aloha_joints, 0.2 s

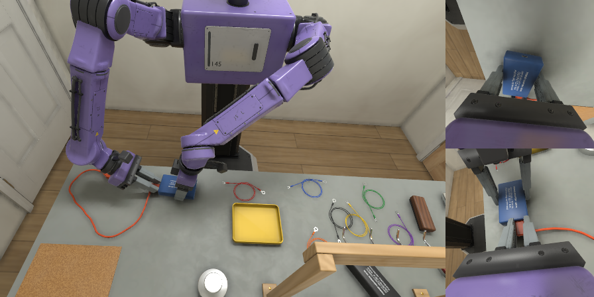R joints 126 10 -19 104 92 -77 43, 467 -248 808, 12 76 -64, 99 -16 0, 19. L joints 107 -15 51 67 -28 -56 -24, 469 -165 800, -5 -25 -97, 99 -16 -1, 64. Torso joints 681. Base. Camera 854 -99 1459, -63 8 -77, 4 100 6
[1.859, -0.262, 0.888, 1.175, -0.487, -0.981, -0.425, 0.68, 2.192, 0.178, -0.336, 1.815, 1.599, -1.342, 0.753, 0.20, 0.681, 0.000, 0.000, 0.000]

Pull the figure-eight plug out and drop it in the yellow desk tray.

[1.860, -0.261, 0.887, 1.177, -0.489, -0.977, -0.424, 0.57, 2.189, 0.201, -0.357, 1.803, 1.582, -1.361, 0.756, 0.00, 0.681, 0.000, 0.000, 0.000]
